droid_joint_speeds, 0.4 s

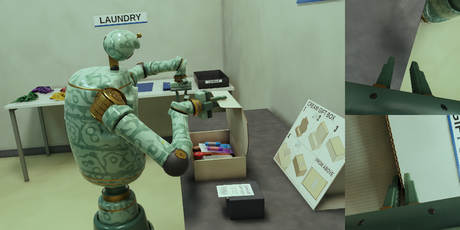R joints 56 29 -65 132 3 -81 -2, 512 -25 293, 93 37 6, -6 -1 100, 8. L joints 105 82 -87 129 139 -120 -1, 348 353 198, 0 -1 -100, -100 0 0, 30. Torso joints 335. Base. Camera 293 -1406 638, 0 96 -27, 100 -2 -8

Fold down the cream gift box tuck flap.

[-0.13, 0.08, -0.19, -0.18, -0.92, 0.40, 0.20, 0.92, 0.00, 0.00, 0.00, 0.00, 0.00, 0.00, 0.00, 0.73, 0.000, 0.000, 0.000, 0.000]
